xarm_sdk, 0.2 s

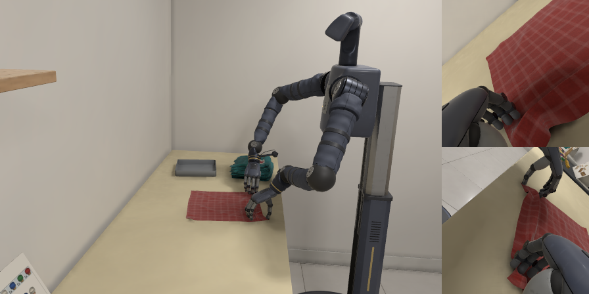R 397 -188 15, 1 2 -100, 0 100 2, 46, tips 15 14 124, 21 76 125, 4 75 125, -12 76 121, -28 78 109. L 371 118 16, 3 0 -100, -100 -9 -3, 54, tips 15 -10 124, 21 -79 125, 4 -79 125, -13 -78 122, -28 -81 109. Base. Camera 357 1784 726, 10 -96 -24, -99 -11 3
right.set_servo_cartesian([397.1, -188.1, 15.1, 178.9, 0.3, 179.7])
right.set_gripper_position(411)
right.move_thumb(14.9, 14.0, 124.3)
right.move_index(20.6, 75.6, 125.1)
right.move_middle(4.3, 75.2, 125.5)
right.move_ring(-12.3, 76.2, 121.5)
right.move_little(-27.8, 78.2, 109.4)
left.set_servo_cartesian([370.6, 117.7, 15.7, -178.2, -0.3, -84.7])
left.set_gripper_position(477)
left.move_thumb(15.0, -9.9, 124.3)
left.move_index(20.6, -78.9, 125.1)
left.move_middle(3.8, -78.6, 125.5)
left.move_ring(-12.8, -78.5, 122.0)
left.move_little(-27.5, -81.2, 109.2)
base.move(0.0, 0.0, 0.0)

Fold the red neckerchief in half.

right.set_servo_cartesian([397.0, -191.5, 13.0, 179.5, -0.1, 179.7])
right.set_gripper_position(401)
right.move_thumb(14.3, 14.5, 124.8)
right.move_index(20.6, 75.4, 125.1)
right.move_middle(3.3, 74.7, 126.0)
right.move_ring(-12.3, 76.3, 121.4)
right.move_little(-27.8, 78.3, 109.4)
left.set_servo_cartesian([366.4, 117.6, 12.6, -178.8, 0.1, -84.8])
left.set_gripper_position(458)
left.move_thumb(15.0, -11.9, 124.3)
left.move_index(20.4, -78.8, 124.9)
left.move_middle(3.8, -79.1, 125.5)
left.move_little(-27.4, -81.3, 109.2)
base.move(-0.2, 0.0, 0.0)
